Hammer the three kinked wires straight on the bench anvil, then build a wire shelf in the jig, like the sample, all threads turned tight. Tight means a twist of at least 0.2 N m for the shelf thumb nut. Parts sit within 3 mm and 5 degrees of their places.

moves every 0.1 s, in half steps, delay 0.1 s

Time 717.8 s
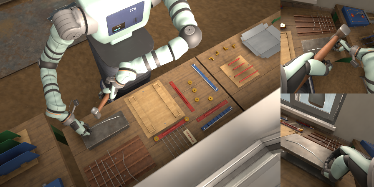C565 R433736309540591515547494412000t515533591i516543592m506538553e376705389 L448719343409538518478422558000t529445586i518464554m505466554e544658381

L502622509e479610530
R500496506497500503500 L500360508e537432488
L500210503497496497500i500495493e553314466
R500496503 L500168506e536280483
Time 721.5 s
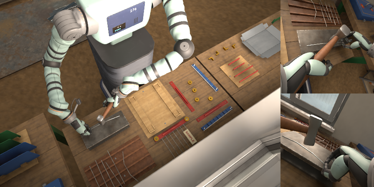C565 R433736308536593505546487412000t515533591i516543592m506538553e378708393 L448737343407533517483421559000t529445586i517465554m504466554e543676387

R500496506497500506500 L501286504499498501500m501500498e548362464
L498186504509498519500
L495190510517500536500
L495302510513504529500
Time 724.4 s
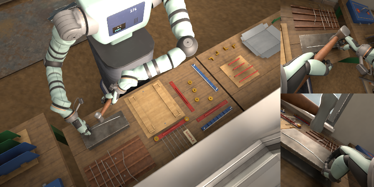C565 R433737308530595501546486412000t515533591i516543592m506538553e380709394 L448706343407532516482419556000t530445585i517464554m505466554e549657382

L500384508510504526500
L500468503
Lm499500498
L500494503500500503500
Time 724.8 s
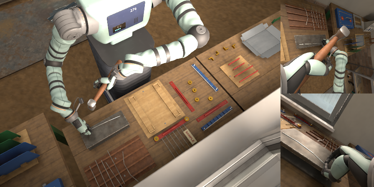C565 R433737308530595501546486412000t515533591i516543592m506538553e380709394 L447674344402509519501412547000t529445585i517464554m505465554e555648383

Lm499501498
Li501496492
hold
hold
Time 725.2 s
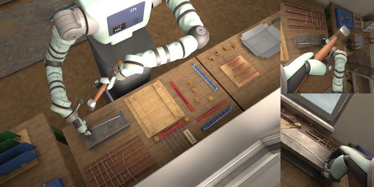C565 R433737308530595501546486412000t515533591i516543592m506538553e380709394 L447673344402508519502411546000t529445585i517464554m504466553e555648383

R500498503493502495500 L501494501487500482500
R497498506482504489500 L503490497472500455500m501500499
R496498504483504491500 L503578497474498456500i501496491
R497500503493502495500 L501720499487498480500
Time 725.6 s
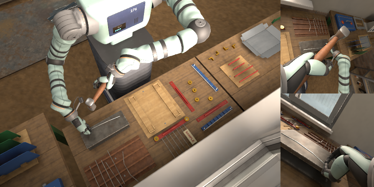C565 R433736308535593492543476413000t515533591i516543592m506538553e382710399 L447681343407532516482420558000t529445585i518464554m505466554e551638381

L504806499
R503500500 L503824503
R501500501499500501500 L500674508e461634541
R500500503497500503500 L501412507e526466493
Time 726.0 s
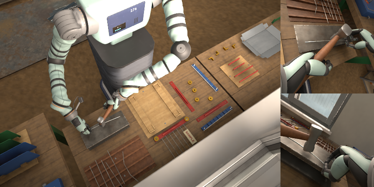C565 R433736308536593492543476413000t515533591i516543592m506538553e382710400 L447737343407533516482421558000t529445585i518465553m505466554e542677387

R500500503497500503500 L503234500e554338459
L500170503e540284467
L497290508499502499500i500495492
L495558507
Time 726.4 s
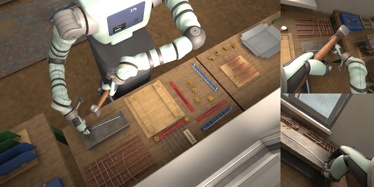C565 R433736308535593490543475413000t515533591i516543592m506538553e382710400 L448685343407535514480422559000t530446586i518465554m505466554e550647381

L500758500
R503500500 L501818501
R501500501499500501500 L501720507i501495493
R501500504498500504500 L500466508e510480493
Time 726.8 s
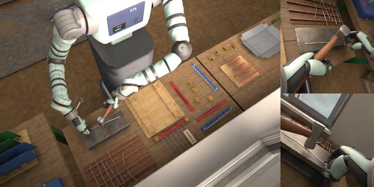C565 R433736308534593490543475413000t515533591i516543592m506538553e382710400 L447735343407534517482421558000t529445586i517465554m505466554e544673386

R501500504498500504500 L503258503e553342454
Rt502518488 L500176503t499497498m499499499e544284460
R500500503499500501500 L497244508e521330484
L495500507t499496498
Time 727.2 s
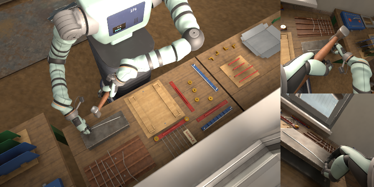C565 R433736308532594490544475414000t515533591i516543592m506538553e383710400 L448683343408535514479422559000t529445585i517465554m504466554e551641381

R501500501 L500730500
L501816501
L501758507
R500500503499500501500 L500518508m501500499e496512504
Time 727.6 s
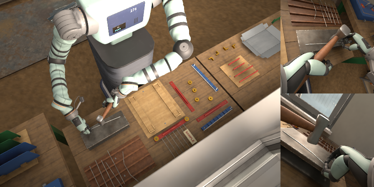C565 R433736308532594490544476414000t515533591i516543592m506538553e383711400 L447733343407534517482421558000t529445586i517464554m504466554e545670385

R501500504497500503500 L501288504499498501500e549366461
L498188504509498519500e560316465
L494190508517500536500t499497498e547348490
L495304510511504527500e525422501
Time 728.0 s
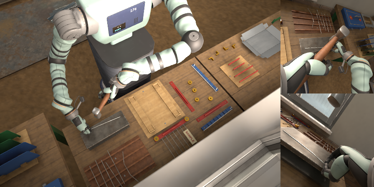C565 R433736308531594489544475414000t515533591i516543592m506538553e383711400 L447682343403520516491416553000t530445585i517464554m505466554e553646382

L498428507e507482502
L499484501501502504500e500506500
Le500504500
Lt499498499
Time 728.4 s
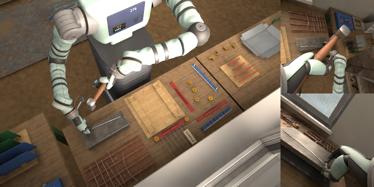C565 R433736308531594489544475414000t515533591i516543592m506538553e383711401 L447673344403515518496414551000t530445585i517464554m505466554e554644382

L501496504499502501500
hold
Lm500501498
R501500501500498503500 L500496500496500496500
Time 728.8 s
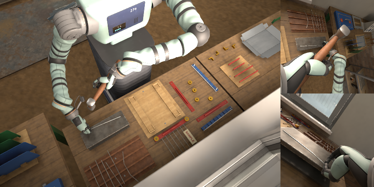C565 R433736308531594489544475414000t515533591i516543592m506538553e383711400 L447673344403515518497414551000t530445586i517464554m505466554e554644382

R501502501506498503500 L489494494488500475500
R500504500508496503500 L479518486481500458500
R499504501506498503500 L484640488485500468500
L496766493m500500499
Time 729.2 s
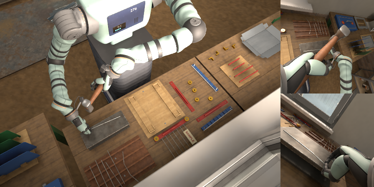C565 R433736308529595493546480414000t515533591i516543592m506538553e382710398 L444687341408536517479421558000t529445586i517464554m505466554e545641379

R503502500 L503812500
L503794506
R501502501499498501500 L501596510e480584529
R500502503498498504500 L503348506497498497500e544420477
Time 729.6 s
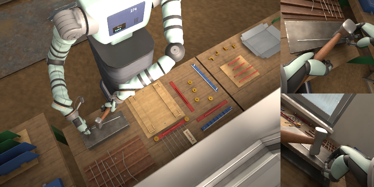C565 R433737308528596493546480414000t515533591i516543592m506538553e382710398 L444739342408536518480421558000t529445586i517464554m505467554e536675385

R501502501498500504500 L503212500t499498498e556318455
L501172501m500499499
L500338508
L498614507t499497498
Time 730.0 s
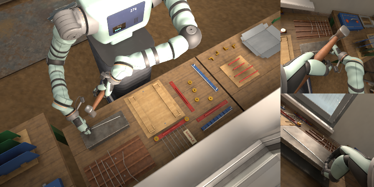C565 R433736308526596493547481414000t515533591i516543592m506538553e382710397 L444683341409537515478422559000t529445585i517464554m505466554e546644380

L500776500
L500808503
R501502501499500501500 L501688507e453610535
R500502503497500503500 L501438507e517442480
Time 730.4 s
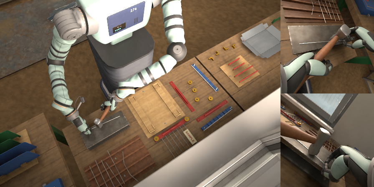C565 R433737308526596493547481414000t515533591i516543592m506538553e382710397 L444737342408536518480421558000t529445585i517464554m505466554e538675385

R500504503496500504500 L503256503503498506500m500500498e562344458
L504188510518498535500
L506210516526502552500
R501504501501500501500 L508330512515504538500
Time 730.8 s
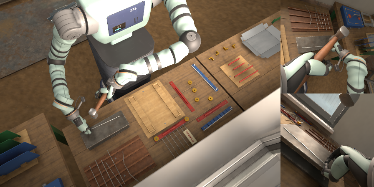C565 R433737308524597491547480414000t514533591i516543592m506538553e383710398 L445680343403515518496413549000t529445585i517464554m505466554e552649382

L503444506
hold
hold
Lt500497499
